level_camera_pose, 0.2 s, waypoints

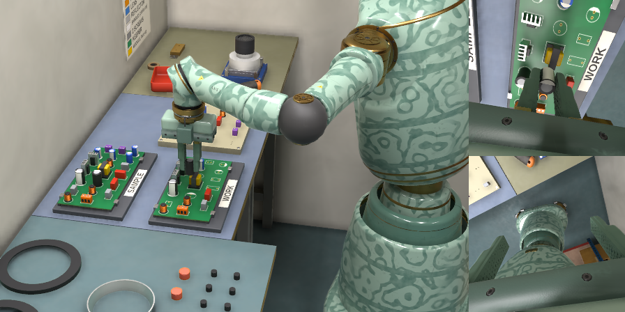R 173 652 2009, 0 100 0, 39 0 92, 110. L -89 886 1471, 0 100 1, 98 0 -19, 19. Base. Camera 953, 0 51 86, 100 -1 0
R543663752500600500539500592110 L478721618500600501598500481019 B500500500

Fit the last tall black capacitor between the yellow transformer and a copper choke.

L478724612500600500598500481000
